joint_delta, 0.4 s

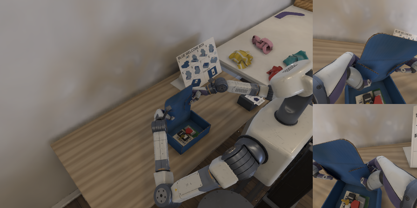R joints 36 46 -47 106 62 -39 64, 560 -80 172, -5 81 -59, 100 0 -9, 3, tips 16 37 122, 24 53 124, 4 55 123, -13 56 120, -28 56 109. L joints 27 37 -33 106 60 -49 55, 563 75 172, -5 -81 -59, -100 0 8, 22, tips 13 -17 124, 21 -54 126, 4 -55 125, -12 -56 121, -28 -54 110. Torso joints 730. Base. Camera -41 718 1169, 52 -46 -72, -66 -75 1

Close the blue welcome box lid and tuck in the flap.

R505494498493501499497497t500516495i496488496m500496499r500498499l500496500 L500499500500498500502478t503476496i500511496m500505498r500508500l501502499 B500500500
